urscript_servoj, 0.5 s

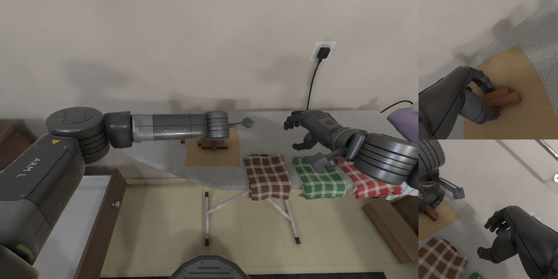R joints 63 81 -73 140 25 -48 67, 421 -236 1052, 41 11 -90, 87 24 43, 42, tips 15 18 125, 21 75 126, 4 75 126, -13 76 122, -27 77 109. L joints 77 11 -98 85 40 -80 95, 525 -12 897, 0 1 -100, -98 -21 0, 44, tips 15 -17 125, 24 -76 125, 7 -76 126, -10 -40 66, -22 -40 58. Torso joints 346. Base. Head 0 49. Camera 75 -2 1440, 65 0 -76, 0 -100 0
servoj([1.0987, 1.4074, -1.2679, 2.4408, 0.4323, -0.8424, 1.1745]) # right
rq_move(143) # right
set_thumb([0.015, 0.018, 0.125]) # right
set_index([0.021, 0.075, 0.126]) # right
set_middle([0.004, 0.075, 0.126]) # right
set_ring([-0.013, 0.076, 0.122]) # right
set_little([-0.027, 0.077, 0.109]) # right
servoj([1.3525, 0.1861, -1.7089, 1.4793, 0.7006, -1.3968, 1.6618]) # left
rq_move(138) # left
set_thumb([0.015, -0.017, 0.125]) # left
set_index([0.024, -0.076, 0.125]) # left
set_middle([0.007, -0.076, 0.126]) # left
set_ring([-0.010, -0.040, 0.066]) # left
set_little([-0.022, -0.040, 0.058]) # left
set_torso([0.346])
set_base([0.000, 0.000, 0.0000])
set_head([-0.0005, 0.8508])

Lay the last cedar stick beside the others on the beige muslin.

servoj([1.3736, 0.1937, -1.6890, 1.5021, 0.7200, -1.4230, 1.6507]) # left
rq_move(136) # left
set_thumb([0.016, -0.016, 0.125]) # left
set_middle([0.006, -0.076, 0.126]) # left
set_little([-0.021, -0.039, 0.060]) # left
set_base([0.000, 0.000, 0.0001])
set_head([-0.0002, 0.8494])
